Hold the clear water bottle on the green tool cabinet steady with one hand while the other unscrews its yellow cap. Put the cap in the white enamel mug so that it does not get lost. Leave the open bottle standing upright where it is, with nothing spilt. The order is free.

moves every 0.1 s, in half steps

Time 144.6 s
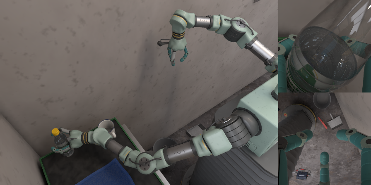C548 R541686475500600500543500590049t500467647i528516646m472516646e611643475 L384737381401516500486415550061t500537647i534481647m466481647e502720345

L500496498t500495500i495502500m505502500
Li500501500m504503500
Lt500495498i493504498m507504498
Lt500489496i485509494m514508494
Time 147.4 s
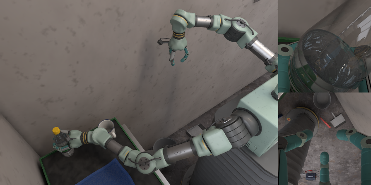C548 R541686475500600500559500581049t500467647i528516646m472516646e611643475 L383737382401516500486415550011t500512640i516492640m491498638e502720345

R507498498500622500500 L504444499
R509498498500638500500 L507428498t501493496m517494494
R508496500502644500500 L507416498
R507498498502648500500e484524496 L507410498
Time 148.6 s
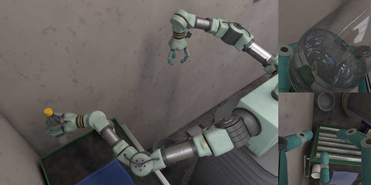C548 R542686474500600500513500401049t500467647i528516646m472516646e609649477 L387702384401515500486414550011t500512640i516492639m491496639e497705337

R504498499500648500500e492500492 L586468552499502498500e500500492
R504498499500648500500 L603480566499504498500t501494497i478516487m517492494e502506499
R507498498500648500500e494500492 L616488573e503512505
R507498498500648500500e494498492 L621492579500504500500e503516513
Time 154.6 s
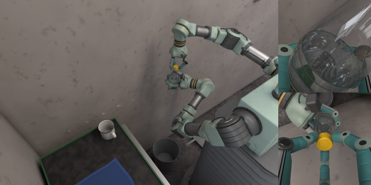C548 R543699475497600499403498526029t500478647i519511646m480512647e611661483 L534730483413515546511414550011t500512640i516491639m490496639e547745403

Rt500499500i496497500m499500500 L502496499498500500500t502495498
Rt500502499i498498499m503498499 Lt502495498
Rt500510496i489493495m514491494 Lt502494497
Rt500516493i483490490m521488489 Lt502494497
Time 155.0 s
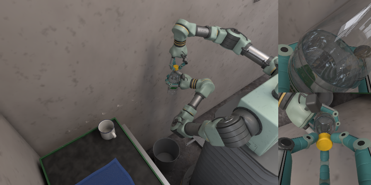C548 R543699475497600499403498526027t500479647i517510646m480511646e611661483 L534730483412515546511415551011t500512640i516492639m490496639e547745403

Rm520489490 Lt502494497
R502498499502494500500 Lt502495498
R502496499502484500500 Lt502495498
R502496499502472500500 Lt502495498
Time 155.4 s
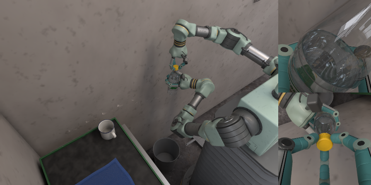C548 R543699476497600499402498522025t500480646i517511646m480511646e611661483 L534730483412516546511415551011t500512640i516492639m490496639e547745403

R503496497502464500500 Lt502495498
R505496497502460500500i484489490 Lt502495498
R505496497502460500500t500516492i482487489m523490488 Lt502495498
R504496499500458500500t500519491i481485488m526489486 Lt502494498
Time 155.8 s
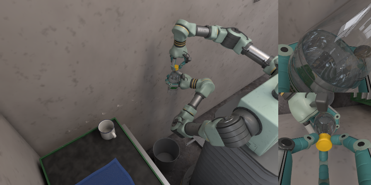C548 R543699475497600500400497501025t500480646i514513645m479509646e612660483 L534730483412516546511415551011t500512640i516492639m490496639e547745403

R502496499500458500500t500520490i481483487m528489484 Lt502494498
R502496499500458500500i483482487m529490484 Lt502494497
R502496499501458502500i484481487m530492485 Lt502494497
R502496499501458502500i485480487m531494484 Lt502494497
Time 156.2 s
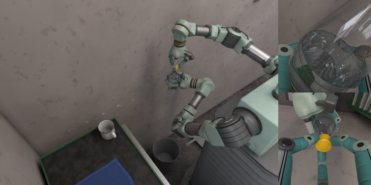C548 R543699475497600499402497478025t500481646i512513645m477506646e612659483 L534730483412516545511415551011t500512640i516492639m491496639e547745403

R502496499501458502500 Lt502494497
R502496499502458500500t499519490i487478488m533496484 Lt502494497
R503496497502458500500 Lt502494497
R503496497502456500500t499519491i488477488m534498484 Lt502494497
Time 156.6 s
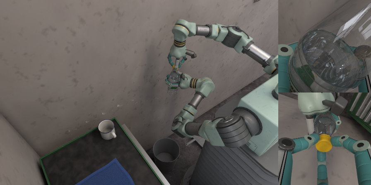C548 R543699476497600499408497460025t500481646i512514645m476506646e612657483 L533730483412517544510415552011t500512640i516492639m491496639e548745404

R503496497502452500500 Lt502494497
R503496497502450500500t499519490i488477487m534499483 Lt502494498
R503496497500448500500t499519490i483481487m532494483 Lt502495498i478516487
R503496495500458500500t499520490i475488486m523488486 Lt502495498
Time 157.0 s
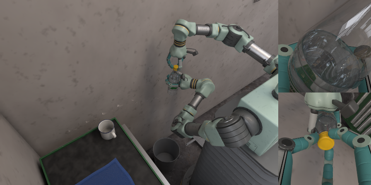C548 R543699476497600500424498435026t500481646i523501645m490518644e613656483 L534730483412515546511414550011t500512640i516491640m490496639e547745403

Rt499519490i471493486m517484489 Lt502494498
Rt499519490i470496485m513480489 Lt502495498
Lt502495498
Ri470496485m514479488 Lt502494497
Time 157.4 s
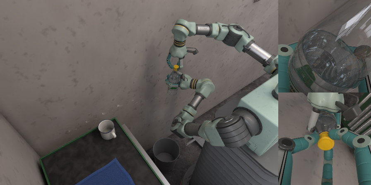C548 R543699476497600499430498429025t500481646i522504645m487516645e613655483 L534730483413515546512414550011t500512640i516492640m490496639e546745403

Lt502494497
R503496495500494500500t500518491i472497487m515480488 Lt502494498
R503496495500472500500t500517491i474496488m516482488 Lt502495498
R503496497502442500500t500516492i476496489m516483489 Lt502495498
